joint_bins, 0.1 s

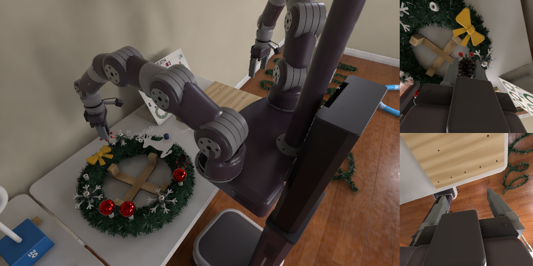R joints 45 9 40 94 0 36 -45, 316 -439 1066, 0 0 -100, 0 -100 0, 94. L joints 8 61 14 54 0 51 43, 589 265 970, -1 0 -100, 78 -63 -1, 37. Torso joints 831. Base. Camera -169 529 1652, 48 -54 -70, -75 -67 0

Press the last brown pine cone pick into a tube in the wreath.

128 129 128 127 128 128 128 255 128 128 128 128 128 128 128 75 128 132 142 135
